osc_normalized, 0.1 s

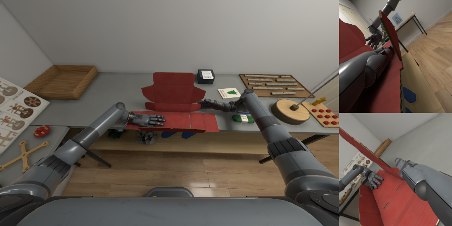R 539 -229 844, -61 77 -19, 79 59 -17, 28, tips 58 103 74, 33 142 97, 6 153 101, -22 144 97. L 512 119 729, 2 -41 -91, -2 91 -41, 29, tips 58 -103 74, 33 -143 95, 6 -154 100, -22 -145 97. Base. Head 0 52. Camera 123 0 1370, 62 0 -78, 0 -100 0

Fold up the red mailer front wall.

[0.000, 0.000, 0.000, 0.000, 0.000, 0.000, 0.42, 0.000, 0.000, 0.000, 0.000, 0.000, 0.000, 0.000, 0.000, 0.000, 0.000, 0.000, 0.000, 0.000, 0.000, 0.000, 0.000, 0.000, 0.000, 0.71, 0.000, 0.000, 0.000, 0.000, 0.000, 0.000, 0.000, 0.000, 0.000, 0.000, 0.000, 0.000, 0.000, 0.000, 0.000, 0.000, 0.000]
